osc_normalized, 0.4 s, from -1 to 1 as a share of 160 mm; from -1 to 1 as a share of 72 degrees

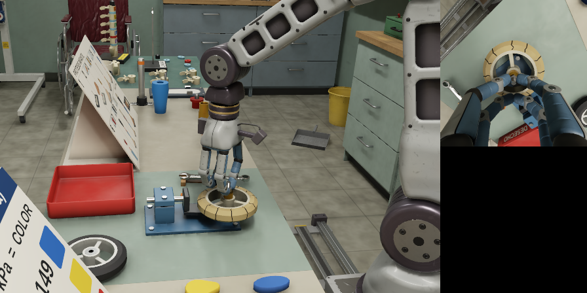R 627 -238 87, 0 0 -100, 60 80 0, 7, tips 19 -11 146, 18 12 146, -18 6 143, -18 -6 143. Camera 805 630 551, -18 -90 -39, -98 18 4

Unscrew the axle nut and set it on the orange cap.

[0.006, 0.095, 0.000, -0.002, -0.005, 0.694, 1.00, 0.000, 0.000, 0.000, 0.000, 0.000, 0.000, 0.000, 0.000, 0.000, 0.000, 0.000, 0.000]
